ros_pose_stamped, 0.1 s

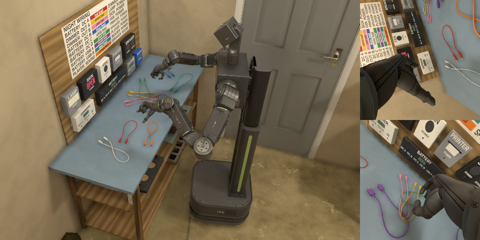R 509 -257 937, 8 10 -99, 99 -9 7, 10, tips 15 24 90, 15 55 91, 5 36 62, -8 34 55, -18 33 50. L 520 236 1012, 71 41 -57, -50 87 1, 61, tips 13 11 103, 13 -89 104, 5 -37 62, -9 -33 56, -18 -33 51. Base. Camera 202 1574 2120, 6 -77 -64, -99 -10 3
right_pose: {position: {x: 0.5091, y: -0.2575, z: 0.9372}, orientation: {x: -0.737, y: -0.673, z: -0.064, w: 0.012}}
right_gripper: {position: 0.0095}
right_thumb: {thumb_x: 0.0147, thumb_y: 0.0238, thumb_z: 0.0900}
right_index: {index_x: 0.0148, index_y: 0.0555, index_z: 0.0912}
right_middle: {middle_x: 0.0051, middle_y: 0.0365, middle_z: 0.0622}
right_ring: {ring_x: -0.0084, ring_y: 0.0336, ring_z: 0.0554}
right_little: {little_x: -0.0180, little_y: 0.0330, little_z: 0.0496}
left_pose: {position: {x: 0.5201, y: 0.2355, z: 1.0117}, orientation: {x: -0.229, y: 0.857, z: 0.122, w: 0.446}}
left_gripper: {position: 0.0608}
left_thumb: {thumb_x: 0.0127, thumb_y: 0.0106, thumb_z: 0.1032}
left_index: {index_x: 0.0129, index_y: -0.0889, index_z: 0.1039}
left_middle: {middle_x: 0.0053, middle_y: -0.0367, middle_z: 0.0624}
left_ring: {ring_x: -0.0086, ring_y: -0.0334, ring_z: 0.0558}
left_little: {little_x: -0.0181, little_y: -0.0330, little_z: 0.0506}
base: {forward: 0.0000, left: 0.0000, turn_left: 0.000}

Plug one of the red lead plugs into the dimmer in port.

right_pose: {position: {x: 0.5101, y: -0.2542, z: 0.9377}, orientation: {x: -0.737, y: -0.673, z: -0.062, w: 0.011}}
right_gripper: {position: 0.0096}
right_thumb: {thumb_x: 0.0149, thumb_y: 0.0236, thumb_z: 0.0903}
right_index: {index_x: 0.0148, index_y: 0.0556, index_z: 0.0912}
right_middle: {middle_x: 0.0051, middle_y: 0.0365, middle_z: 0.0627}
right_ring: {ring_x: -0.0085, ring_y: 0.0340, ring_z: 0.0554}
right_little: {little_x: -0.0175, little_y: 0.0323, little_z: 0.0505}
left_pose: {position: {x: 0.5211, y: 0.2390, z: 1.0103}, orientation: {x: -0.229, y: 0.857, z: 0.120, w: 0.445}}
left_thumb: {thumb_x: 0.0126, thumb_y: 0.0103, thumb_z: 0.1033}
left_index: {index_x: 0.0134, index_y: -0.0891, index_z: 0.1042}
left_middle: {middle_x: 0.0049, middle_y: -0.0364, middle_z: 0.0631}
left_ring: {ring_x: -0.0086, ring_y: -0.0334, ring_z: 0.0556}
left_little: {little_x: -0.0176, little_y: -0.0326, little_z: 0.0514}
base: {forward: 0.0159, left: 0.0223, turn_left: 0.097}
